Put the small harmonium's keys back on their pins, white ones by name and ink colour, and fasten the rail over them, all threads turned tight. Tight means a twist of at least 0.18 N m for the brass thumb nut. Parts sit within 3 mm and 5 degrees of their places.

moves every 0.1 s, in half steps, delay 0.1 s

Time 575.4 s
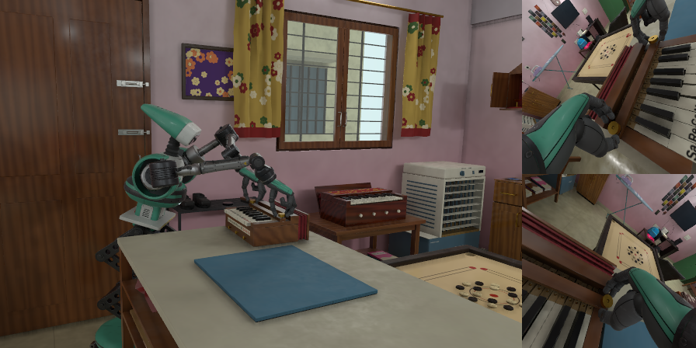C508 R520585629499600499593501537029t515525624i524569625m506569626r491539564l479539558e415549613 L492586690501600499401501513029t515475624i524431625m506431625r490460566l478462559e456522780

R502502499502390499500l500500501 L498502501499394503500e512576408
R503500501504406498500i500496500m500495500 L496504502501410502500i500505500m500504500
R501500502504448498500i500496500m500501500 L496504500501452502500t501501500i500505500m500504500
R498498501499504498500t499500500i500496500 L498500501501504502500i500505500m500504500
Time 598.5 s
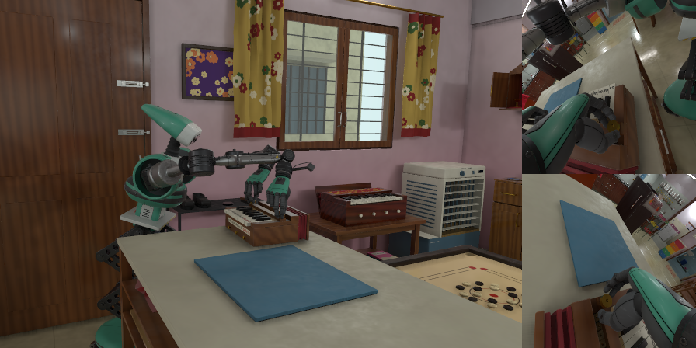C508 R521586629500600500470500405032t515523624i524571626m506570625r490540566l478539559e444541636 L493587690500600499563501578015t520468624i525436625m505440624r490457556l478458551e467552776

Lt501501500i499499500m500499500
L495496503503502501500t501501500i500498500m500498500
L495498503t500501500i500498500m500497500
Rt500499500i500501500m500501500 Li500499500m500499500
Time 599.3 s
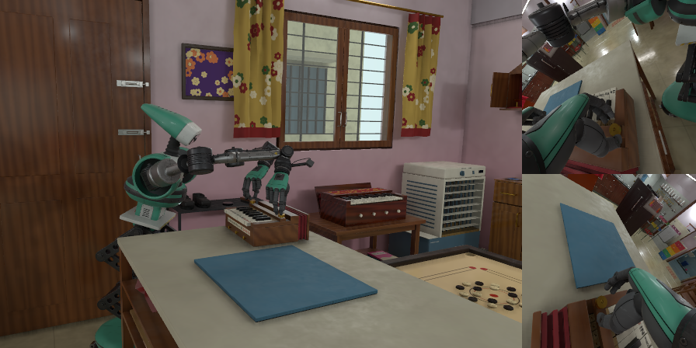C508 R520581629500600500473500404050t515515624i524580626m506580626r490540566l478539559e443540636 L491582691500600500564500577039t518480624i524425626m505426625r490458559l478460553e466550775

R426424471500446500500 L430426535499484498500t498513500i500488500m501488500r500501505
R412420468500434500500 L416422542500482500500r500501505l500500502
R414428468500434500500 L418428543500484500500t499503500r500500502e490460573
R424442470500442500500 L428440539501486502500r500500502l500500502e486464564
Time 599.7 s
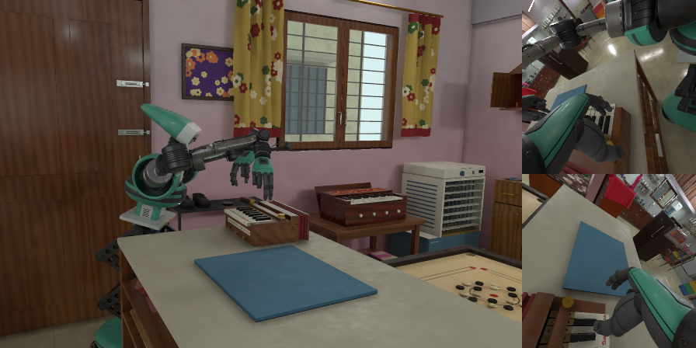C508 R504565623500600500513500401069t515504624i524589626m506589626r490540566l478539559e425536622 L476567698501600500555500584068t516495624i524411626m506411625r490460565l478461557e466543790

R442462476501454502500 L446460530501488502500r500500501e490476544
R459478484501468502500 L461478521499492503500l500500502e489484534
R477492493501482502500 L477492513501496502500e494492520
hold
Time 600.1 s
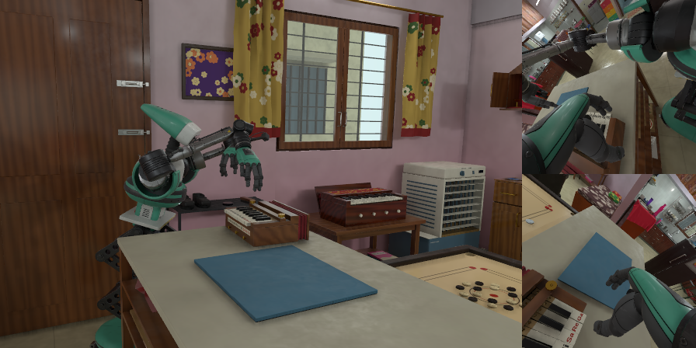C508 R492558618500600500543500410070t515504624i524589626m506589626r490540566l478539559e407542612 L465559704500600500548500588069t515495624i524411626m506411625r490460566l478461560e463536801

L498500501500500500500l501500500
hold
hold
hold
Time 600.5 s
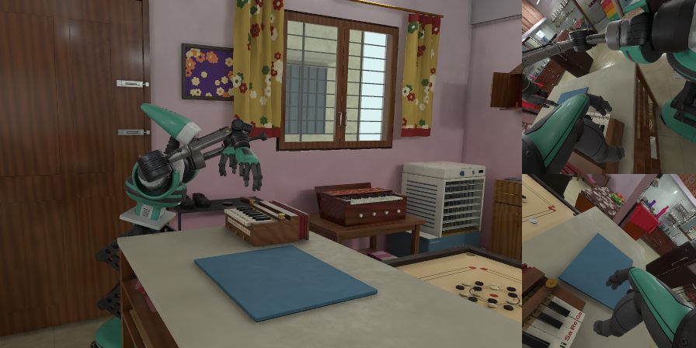C508 R492558618500600500543500410070t515504624i524589626m506589626r490540566l478539559e407542612 L465559704500600500548500588069t515495624i524411626m506411625r490460566l479461560e463537801

L500498500
R502500499 L499498498
L499498498
hold
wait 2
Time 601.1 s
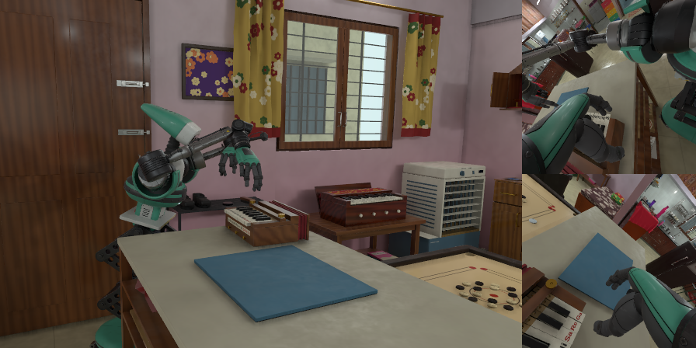C508 R493558618500600500543500410070t515504624i524589626m506589626r490540566l478539559e407542612 L465559704500600500548500588069t515495624i524411626m506411625r490460566l479461560e463536801

hold
hold
hold
hold
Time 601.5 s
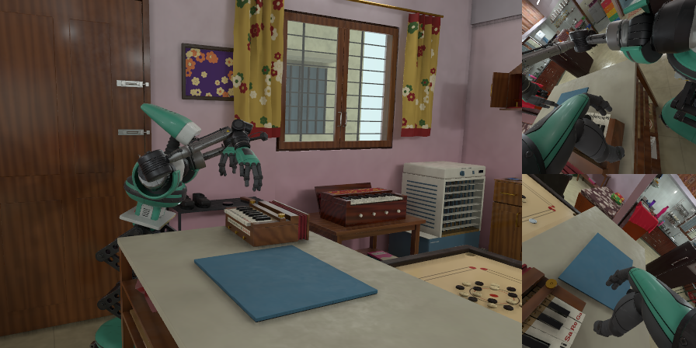C508 R493558618500600500543500410070t515504624i524589626m506589626r490540566l478539559e407542612 L465559704500600500548500588069t515495624i524411626m506411625r490460566l479461560e463536801

hold
hold
hold
hold
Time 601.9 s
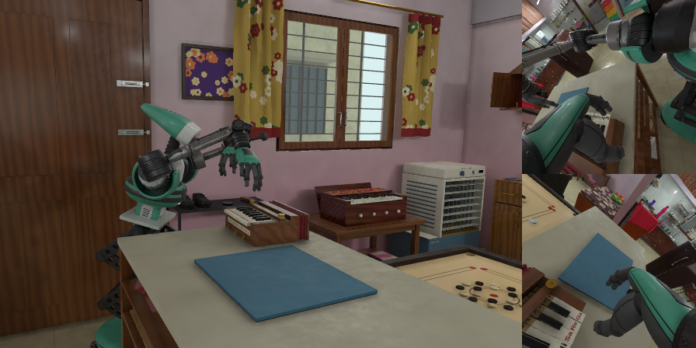C508 R493558618500600500543500410070t515504624i524589626m506589626r490540566l478539559e407542612 L465559704500600500548500588069t515495624i524411626m506411625r490460566l479461560e463536801

done
